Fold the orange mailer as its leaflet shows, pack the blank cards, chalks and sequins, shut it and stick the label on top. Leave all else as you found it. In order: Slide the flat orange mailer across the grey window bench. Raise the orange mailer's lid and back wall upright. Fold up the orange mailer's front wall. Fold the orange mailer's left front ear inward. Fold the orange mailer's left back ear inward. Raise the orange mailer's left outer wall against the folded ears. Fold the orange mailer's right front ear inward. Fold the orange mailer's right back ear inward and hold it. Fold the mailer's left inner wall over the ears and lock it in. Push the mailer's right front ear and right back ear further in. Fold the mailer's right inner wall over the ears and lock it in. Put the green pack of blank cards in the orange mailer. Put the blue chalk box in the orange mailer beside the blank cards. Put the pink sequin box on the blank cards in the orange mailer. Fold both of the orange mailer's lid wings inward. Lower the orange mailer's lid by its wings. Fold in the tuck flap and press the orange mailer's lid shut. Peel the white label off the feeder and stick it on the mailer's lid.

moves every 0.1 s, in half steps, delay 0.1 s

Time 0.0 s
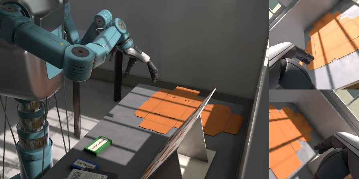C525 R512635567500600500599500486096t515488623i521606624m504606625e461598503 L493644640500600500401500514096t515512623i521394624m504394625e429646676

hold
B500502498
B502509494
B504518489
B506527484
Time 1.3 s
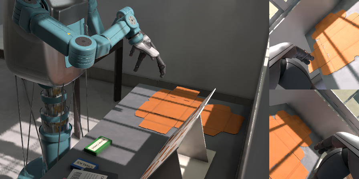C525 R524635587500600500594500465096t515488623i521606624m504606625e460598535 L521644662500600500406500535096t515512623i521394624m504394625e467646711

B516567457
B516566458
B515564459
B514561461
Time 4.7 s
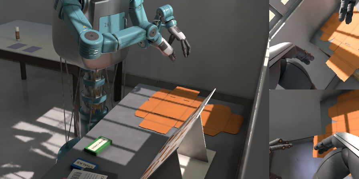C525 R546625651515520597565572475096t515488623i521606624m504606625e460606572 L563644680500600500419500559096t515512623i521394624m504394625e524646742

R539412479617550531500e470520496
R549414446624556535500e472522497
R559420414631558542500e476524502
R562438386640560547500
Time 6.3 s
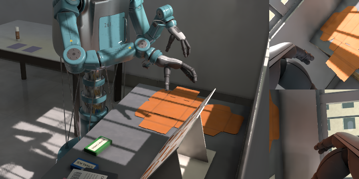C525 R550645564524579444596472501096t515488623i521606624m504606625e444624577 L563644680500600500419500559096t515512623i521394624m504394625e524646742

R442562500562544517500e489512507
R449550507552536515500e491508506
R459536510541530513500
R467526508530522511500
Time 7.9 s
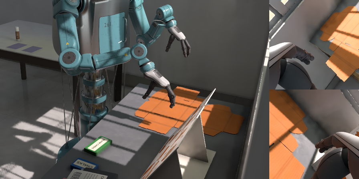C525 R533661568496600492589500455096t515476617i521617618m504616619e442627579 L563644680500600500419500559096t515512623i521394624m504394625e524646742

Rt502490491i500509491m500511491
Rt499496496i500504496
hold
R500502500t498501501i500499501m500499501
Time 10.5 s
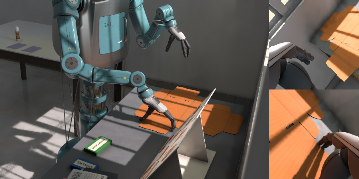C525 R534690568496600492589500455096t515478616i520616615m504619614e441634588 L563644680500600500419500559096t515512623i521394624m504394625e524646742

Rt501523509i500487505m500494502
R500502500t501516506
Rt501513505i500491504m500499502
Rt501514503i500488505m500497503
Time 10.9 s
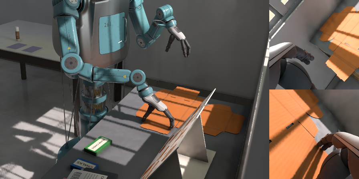C525 R533689568495600493589501455096t515484621i521615616m504615615e441634587 L563644680500600500419500559096t515512623i521394624m504394625e524646742

Rt501518504i500486506m500495504
Rt501521504i500484506m500494504
hold
Rt501516503i500488504m500496502
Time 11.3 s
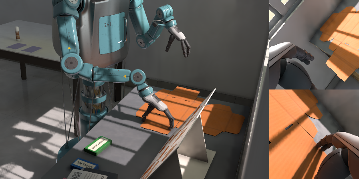C525 R534688568497600492589499455096t514490622i520609620m504610620e441634587 L563644680500600500419500559096t515512623i521394624m504394625e524646742

Rt501508502i500494503m500499502
Rt501502500i500499501m500501501
Rt501497499i501502500m500502501
Rt501497499i501502500
R489512503501498503500m500501501
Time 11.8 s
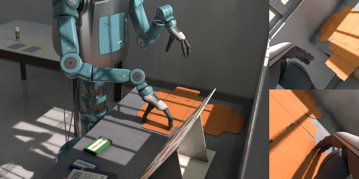C525 R534688568497600492589499455096t514489621i521608621m504610621e441634587 L563644680500600500419500559096t515512623i521394624m504394625e524646742

R468510514501494503500t501498500i500501500m500503500e470498489
R448510524502492504500t501490496i500505497m500504499
R435510531502492504500t501489496i500506497m501503499
R435508531t500491496i500505498
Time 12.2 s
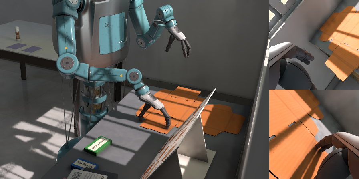C525 R527689571498600491591499459096t515482619i521613619m504617619e432634585 L563644680500600500419500559096t515512623i521394624m504394625e524646742

R436506532501496503500t501498499
R444506527t501501500i500499500m501496501
R465506516t501502501i500498501m500495502
Ri500498501
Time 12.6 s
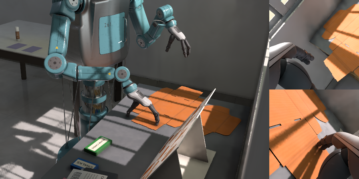C525 R516689577498600491592498461096t517478617i521616618m505619619e421634586 L563644680500600500419500559096t515512623i521394624m504394625e524646742

R496504502502500504500m500494503
hold
R497506501t500499500i500501499m500495501
Rt499493496i500507495m500502496
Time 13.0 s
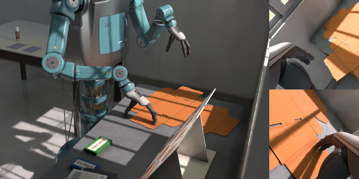C525 R515689577498600491592498461096t517479618i521615619m504619620e421634586 L563644680500600500419500559096t515512623i521394624m504394625e524646742

Rt497489493i500511492m500505493
Rt497492494m500507492
Rt500496496m500507493
Rt501498498m500504498
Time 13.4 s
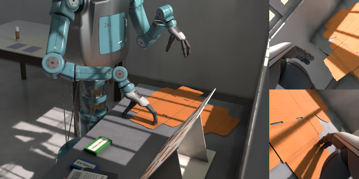C525 R515690577497600492592500461096t514469612i521625611m504624612e421634586 L563644680500600500419500559096t515512623i521394624m504394625e524646742

Rm500501501
hold
hold
R500482500
R500460500t500500499
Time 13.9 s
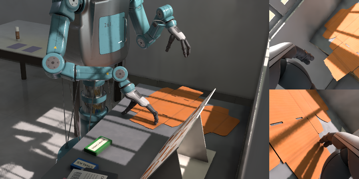C525 R515690577496600492592500461096t515467610i521626611m504626611e421634585 L563644680500600500419500559096t515512623i521394624m504394625e524646742

R500444500
R500442500
R500458500
R500480500
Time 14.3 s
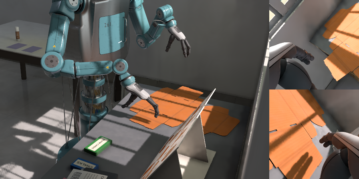C525 R515678577497600492592500461096t515467609i521626611m504626611e421631582 L563644680500600500419500559096t515512623i521394624m504394625e524646742

hold
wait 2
Lt500502500i500497499m500499500
Lt500509496i500490495m500494497
Lt500516491i500484490m500490493
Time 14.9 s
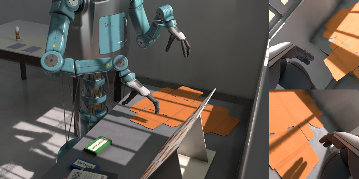C525 R515677577497600492592500461096t515467610i521626611m504626611e421631582 L563644680500600500419500559096t515514622i521393624m504393625e524646742

Lt503519487i500481486m500482487
Lt500515488i500486488m500482487
Lt500509492i500491491
Lt497504496m500494495
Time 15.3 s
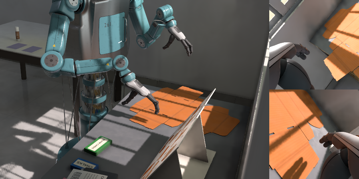C525 R515677577496600492592500461096t515467610i521626611m504626611e421631582 L563644680500600500419500559096t516534609i521373610m504373611e524646742

Li500498498
Lt500499500i500500501m500501501
L516522486t501498501i500501501m500502501
L537552466t501500500i500501501m500501501
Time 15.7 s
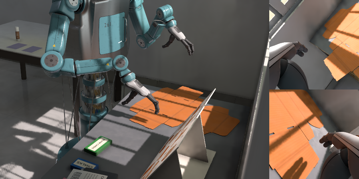C525 R515677577497600492592500461096t515467610i521626611m504626611e421631582 L563644680500600500419500559096t515536607i521371608m504371609e524646742

L551574454t500498502i500503502m500501501
L555578452t500501499i500501500
L555578452t500500501
L555576452i500499500
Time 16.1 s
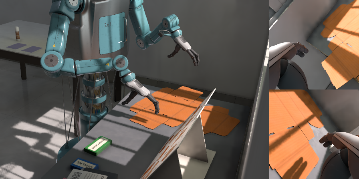C525 R515677577496600492592500461096t515467610i521626611m504626611e421631582 L574659671499600501419499559096t515535608i521373609m504372610e524647739

L553578455m500499499
L548578459
L532576470t500500499
L516572486
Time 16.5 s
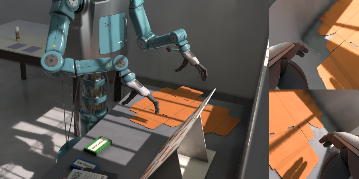C525 R515677577496600492592500461096t515467610i521626611m504626611e421631582 L584675662499600501419499559096t515535609i521372609m504371610e525647733

L505552496
hold
L500504500
hold
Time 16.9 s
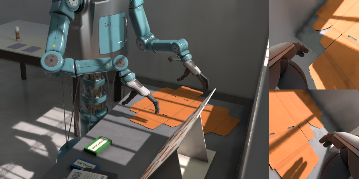C525 R515677577497600492592500461096t515467610i521626611m504626611e421631582 L585684660500600500419500559096t515535608i521372609m504371609e524647733

L500500500
L500506500t500499502i500502501
L500522500t500495503i500505503m500502501
L500538500t500498502i500502501m500502502
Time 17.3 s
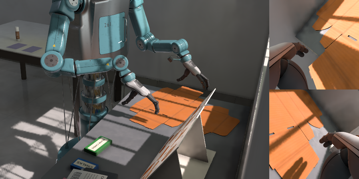C525 R515677577496600492592500461096t515467610i521626611m504626611e421631582 L585685661500600500419500559096t515534609i521373610m504371609e523647733

L500546500t500494503i500504502m500503501
L500540500t500502498i500499499m500500501
L500524500t500499500i500500501m500501500
Lt500495504i500504503m500503502
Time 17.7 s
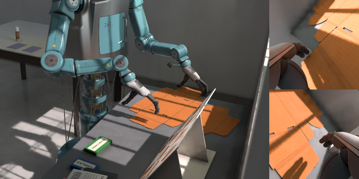C525 R515677577496600492592500461096t515467610i521626611m504626611e421631582 L585693660500600500419500559096t515531610i521376611m504373611e522648733

Lt500496503i500503502m500502501
Lt500503499i500497498m500499500
Lt500505497i500498500m500499501
Li500505505m500505505
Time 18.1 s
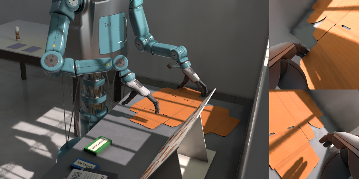C525 R515677577496600492592500461096t515467610i521626611m504626611e421631582 L585693660500600500419500559096t515531611i521376612m504374612e522648733

Li500512509m500512509
Lt500498502i500502501m500501500
Lt500491506i500503501m500500499
Lt500493505i500501499
